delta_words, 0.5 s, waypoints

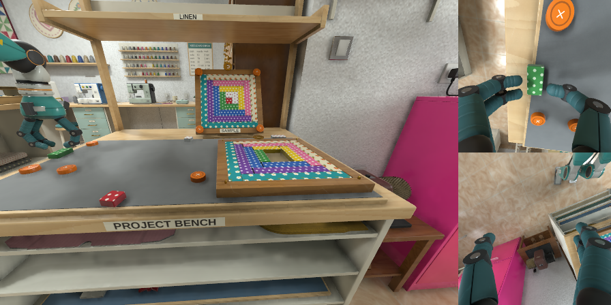R 458 -140 -34, 0 100 0, -95 0 30, 126, tips 0 -75 146, 12 74 147, -12 74 147. L -511 158 430, -4 100 -1, 99 4 13, 34, tips 0 26 130, 12 -25 131, -12 -25 131. Base. Head 18 22. Camera 195, 0 37 93, 100 0 0

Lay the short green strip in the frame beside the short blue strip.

R right 0i500500500 L down 15 ccw 1 tipleft 1t500500500i500500500m500500500
